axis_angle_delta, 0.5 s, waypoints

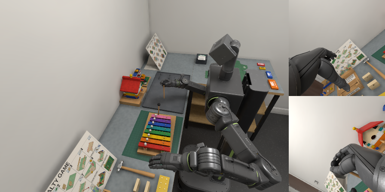R 425 -137 1058, 20 90 38, 98 -21 -1, 18, tips 13 24 105, 18 55 106, 3 54 106, -8 34 56, -18 33 50. L 280 552 1180, 35 0 -94, -94 0 -35, 81, tips 13 10 103, 18 -89 104, 3 -90 105, -11 -90 102, -24 -88 86. Base. Camera 210 885 1845, 26 -71 -66, -95 -30 -7

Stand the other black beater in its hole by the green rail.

right position: -3.7 9.3 -3.6; rotation: 0.38 -0.51 0.77 0.9; gripper: 0.4; thumb: 0.0 1.0 -0.2; index: 0.0 -0.4 -0.1; middle: 0.1 -0.5 -0.2; ring: 0.0 0.0 0.0; little: 0.0 0.0 0.0
left position: 0.0 0.0 0.0; rotation: -0.13 -0.02 -0.99 0.3
base: 0.0 0.1 0.0
